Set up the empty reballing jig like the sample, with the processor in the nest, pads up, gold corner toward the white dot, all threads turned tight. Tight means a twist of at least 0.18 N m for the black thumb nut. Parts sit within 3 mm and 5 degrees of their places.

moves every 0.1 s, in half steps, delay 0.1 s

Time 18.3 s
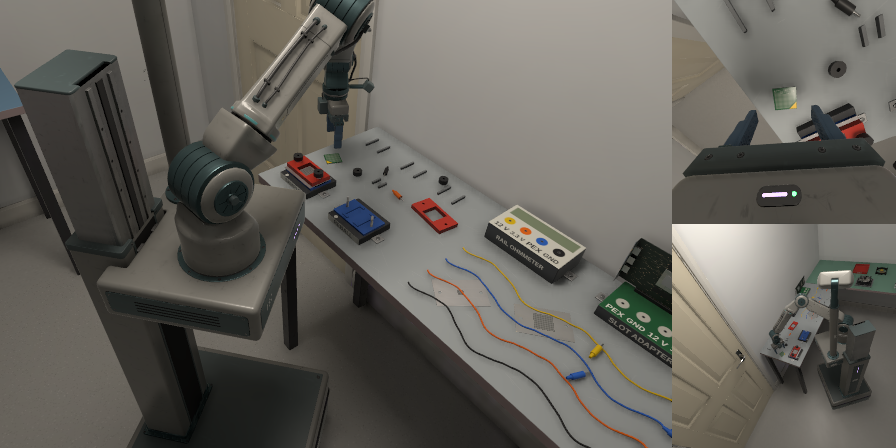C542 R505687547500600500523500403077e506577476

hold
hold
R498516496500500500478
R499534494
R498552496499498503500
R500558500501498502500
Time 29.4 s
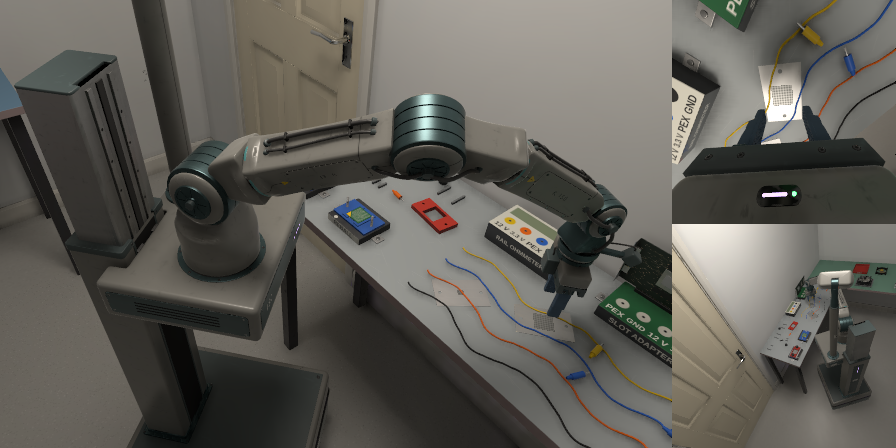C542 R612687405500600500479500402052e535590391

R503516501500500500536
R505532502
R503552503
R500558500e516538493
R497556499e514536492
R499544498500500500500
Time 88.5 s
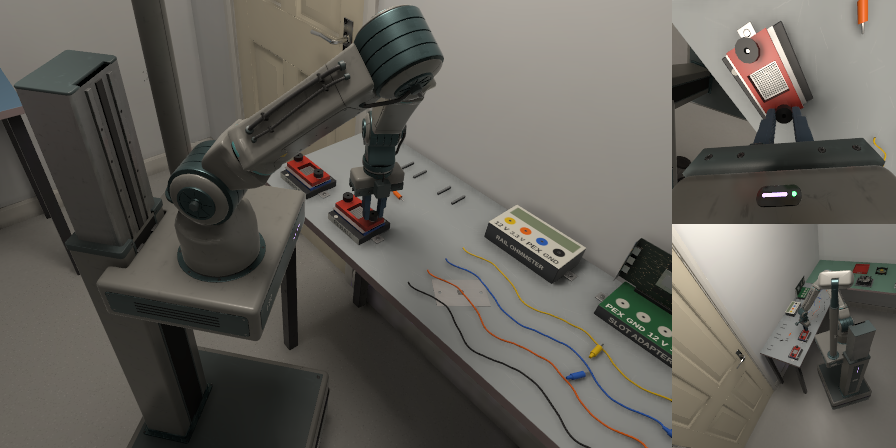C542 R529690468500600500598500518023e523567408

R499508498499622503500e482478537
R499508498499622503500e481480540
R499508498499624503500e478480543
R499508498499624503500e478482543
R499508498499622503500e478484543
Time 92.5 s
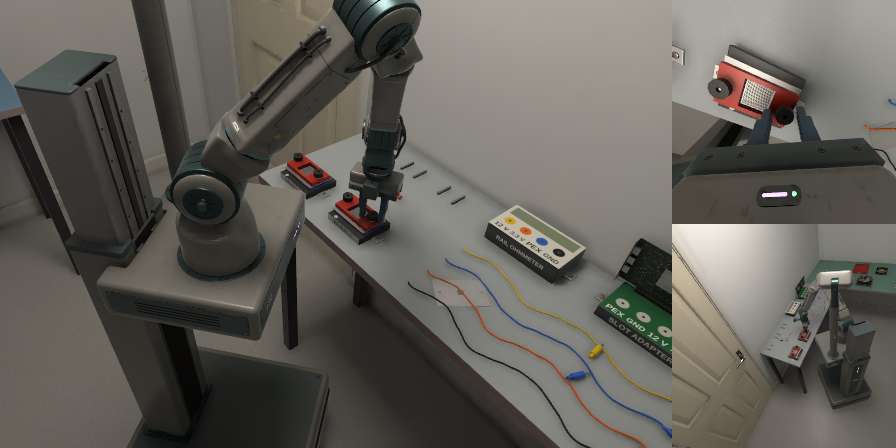C542 R528691468499600500596500472035e517560419

R497500499502372499500
R499502498502372499500e527532457
R500502500501372497500
R501500502501374497500
R500498500500374500500e523534463
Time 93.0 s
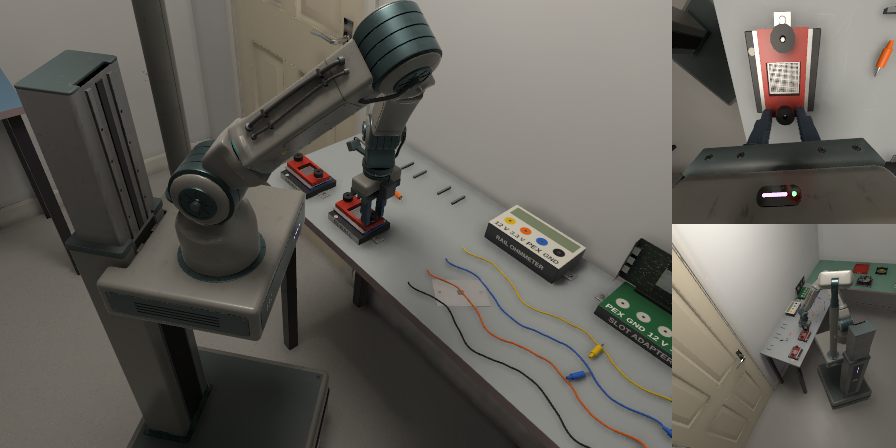C542 R528691467500600500567500574035e524567409

R499500498500372500500
R500502500502372499500
R499500503502372499500e520534471
R500500500499372498500
R502500499499380498500
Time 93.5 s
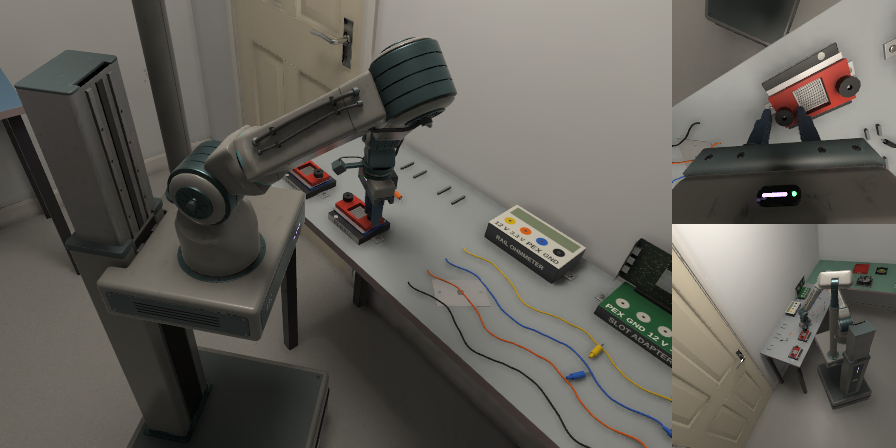C542 R528691468500600500463500593035e529576400

R500500500500422500500e510522482
hold
R499500498500494500500
R498500501500500500500
R498500501500502500483
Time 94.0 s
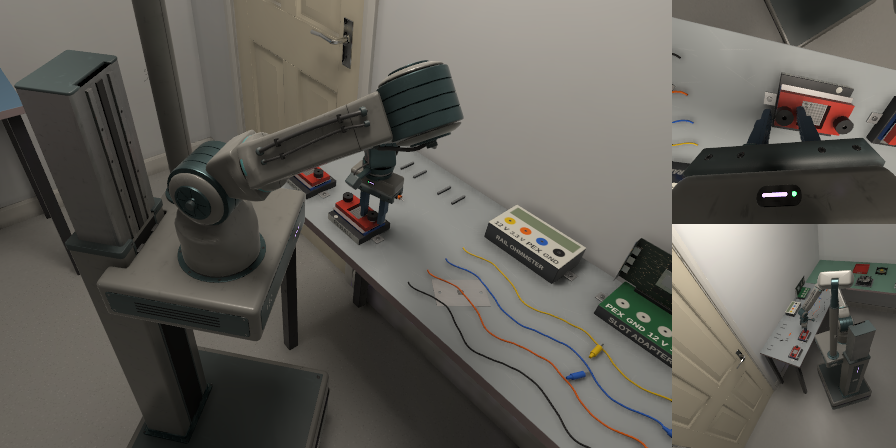C542 R529691467500600500418500557035e531580397

R500500500500504500500
R500500500500512500500
R500500500500550500500
R500500500500590500500
R500500500500614500493e488474521
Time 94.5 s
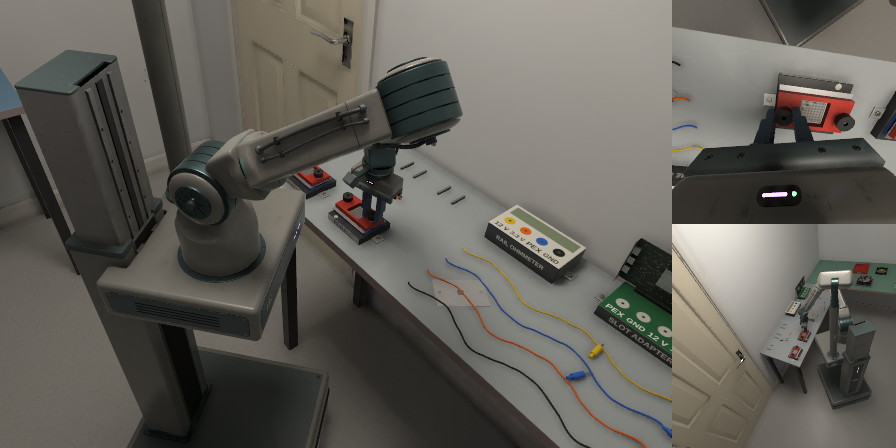C542 R529691468500600500427500568023e530579398

R499500498501622502500
R499500498501624502500
R499500498500624500500
R499500498498624501500
R499500498499626503504e481472531
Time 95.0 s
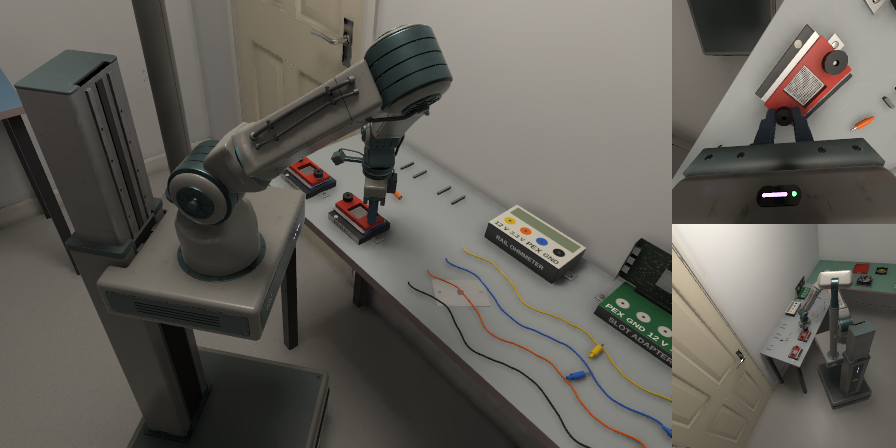C542 R528691468501600500522500597023e526571405

R499500498501626502500
R499500498499624503500
R498500496499624503500e477474537
R498500496499624503500
R498502496499624503500
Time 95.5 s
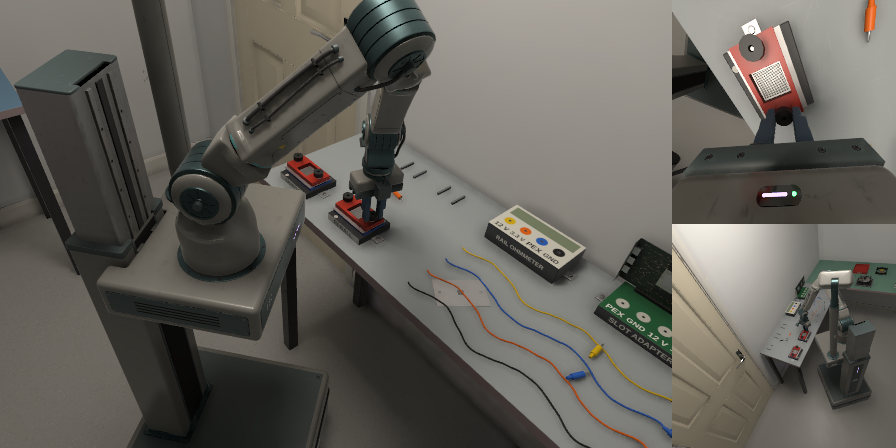C542 R529691468500600500597499525023e520563414

R498502496499624503500e475480538
R498502496499626503500
R498502496499626503500
R498502496499624503500
R498502496499624503500e478488534
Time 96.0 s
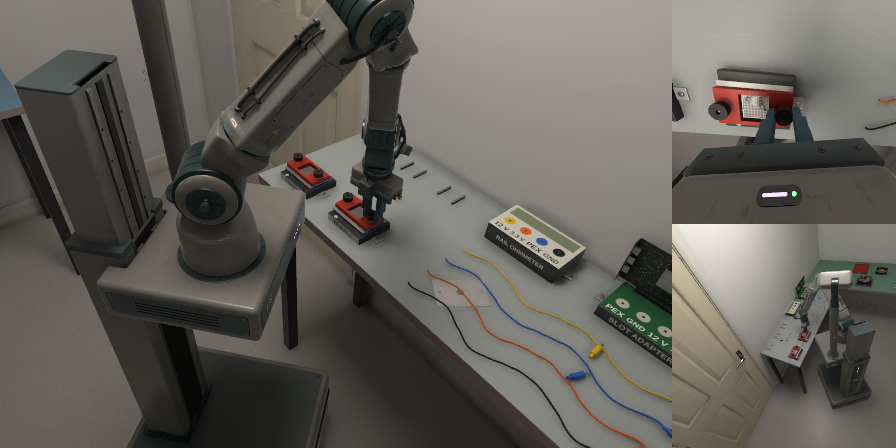C542 R529691468501600500567500425023e513557425

R498502496499624503500
R498502496499624503500
R498502496499624503500
R498502496499624503500
R498502496499624503500
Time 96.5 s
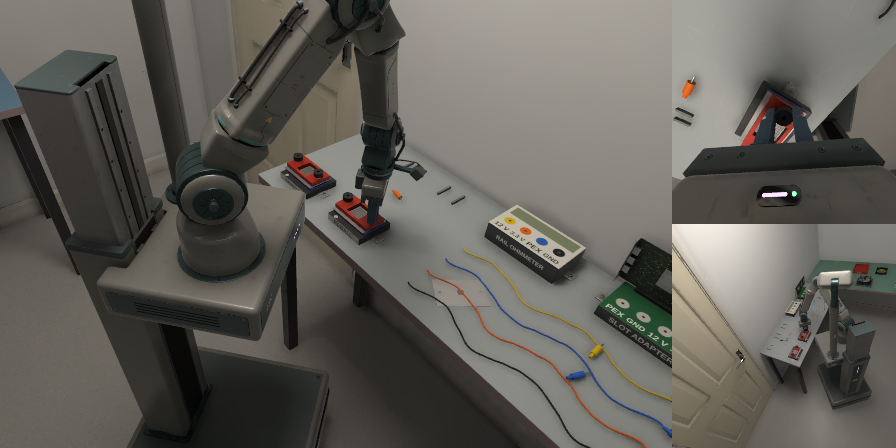C542 R529691468500600500465501406023e507554435

R498502496498624501500e482496532
R498502496498624501500
R500502496500624500500
R500502496500624500500
R500502496498624501500
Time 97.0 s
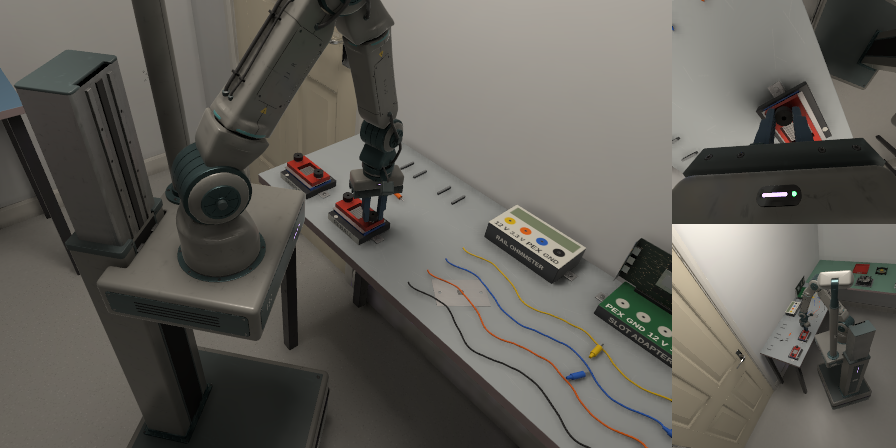C542 R528691468501600501401501488023e501553443

R500502496498624501500
R502502495498618501500e467504552
R502502495500576500500
R502502495500532500500
hold
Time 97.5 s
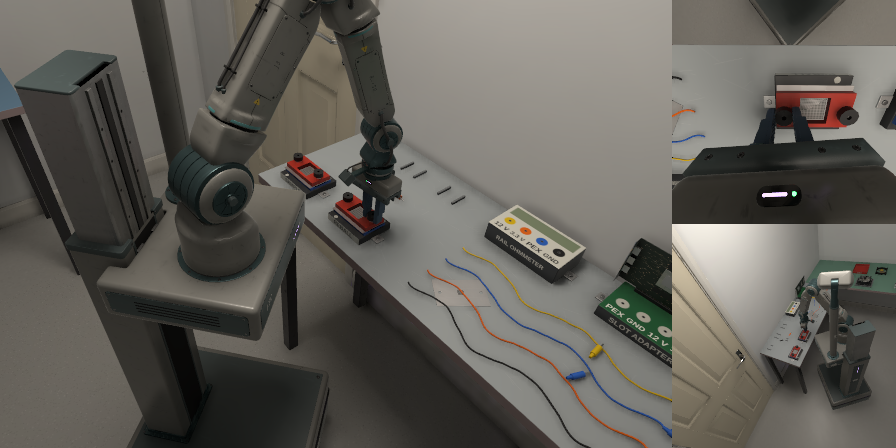C542 R528691468500600501434500575023e495553453

hold
R502500495498496501512
R502500495498486501500e496502511
R501502497500448500500
R498502501500406500500
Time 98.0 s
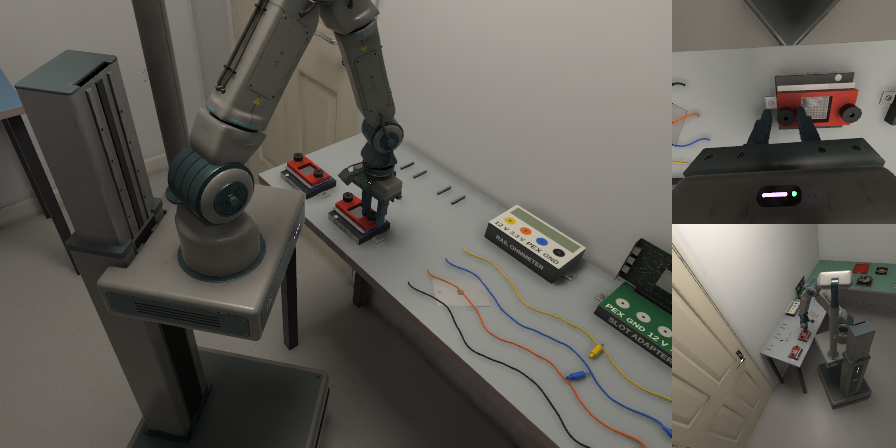C542 R529691467500600500434500575035e494553454

R500500500500382500500
R500498500500376500500
R499500503500374500500
R498500501500374500500
R498500501501376502500
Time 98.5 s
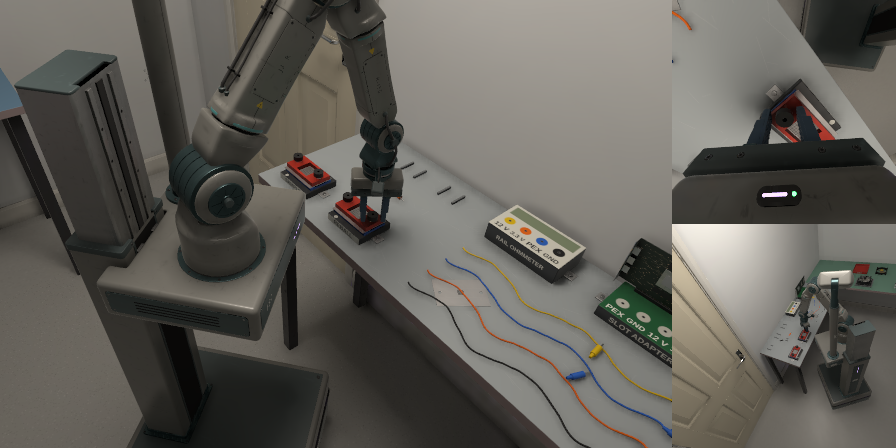C542 R529691468501600500401500488035e498553448

R500500500501376502500
R500500500500376500500
R500500500500374500500
R498500501500374500500
R500500500500376500500
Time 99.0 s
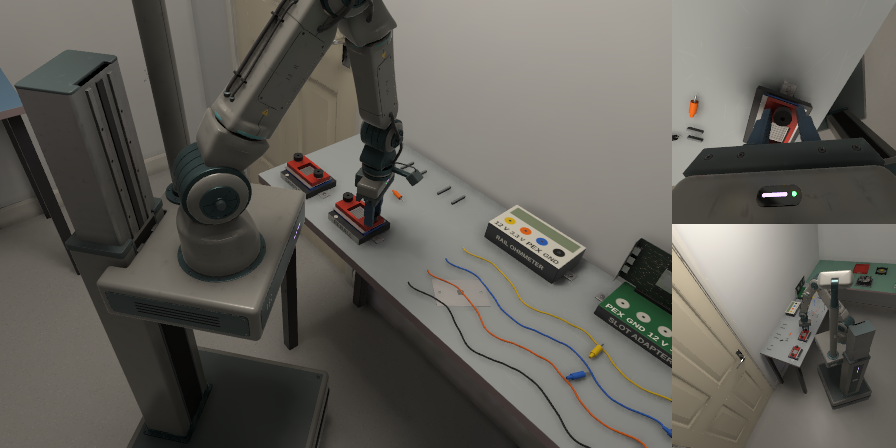C542 R528691468500600500466500406035e504553440

R500500500500376500500e529510456
R499500498500376500500
R500500500501376502500
R500500500500374500500
R500500500500374500500
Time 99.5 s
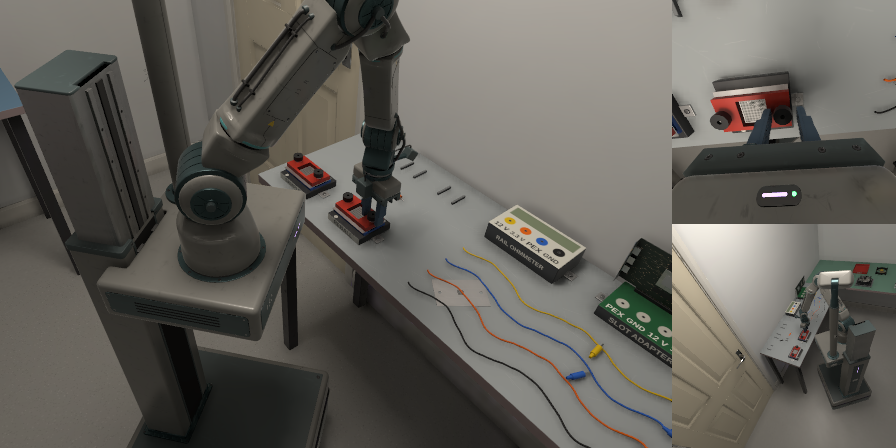C542 R528691468500600500568500427035e511556430

R500500500500374500500
R500500500500376500500
R500500500502376499500
R498500501500374500500
R500500500500374500500e530528456
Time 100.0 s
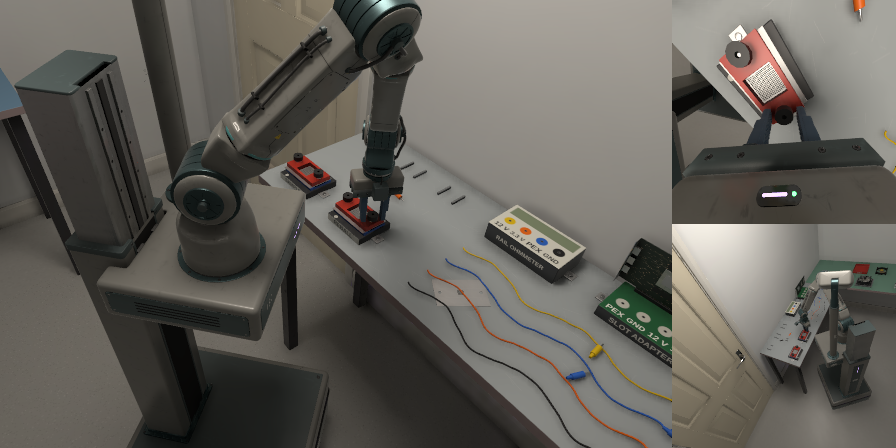C542 R529692468500600500596500528035e517560420

R500500500500374500500
R500500500502376499500
R498500501502376499500
R500500500502374499500
R500500500500374500500e524534461
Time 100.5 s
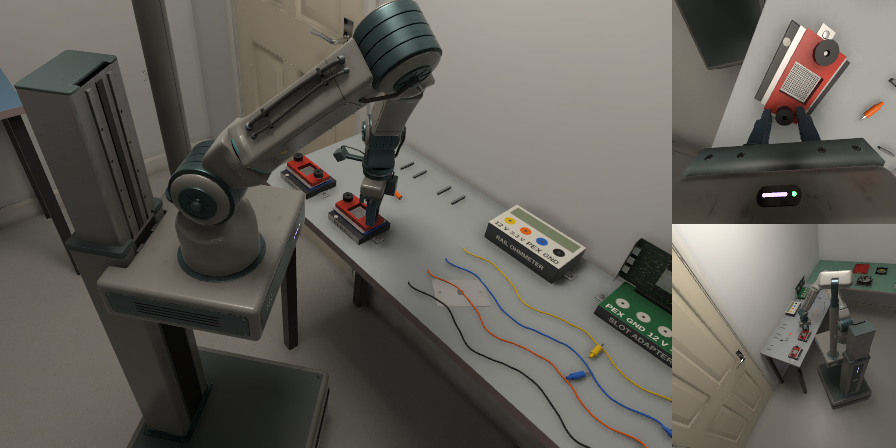C542 R528691468500600500518500598035e524567409

R500500500500374500500
R500500500502374499500
R500500500502374499500e521538464
R499500498501374497500e523546463
R500500500499384498500
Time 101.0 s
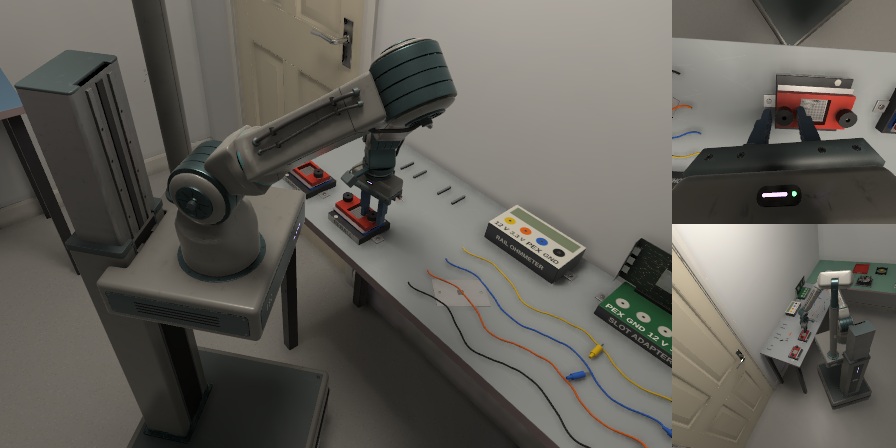C542 R528691468500600500420500560035e529576400

R500500500500424500500
R500500500500468500500
hold
hold
R498500501500504500483
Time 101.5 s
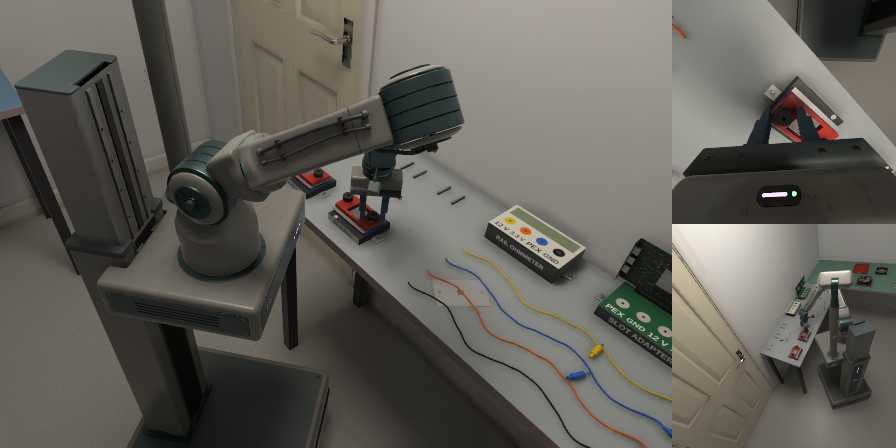C542 R529692467500600500400500508035e532581396

R500500500500514500500
R500500500500550500500e496492506
R498500501501592502500
R500500500501616502493
R500500500498624501500e486470526
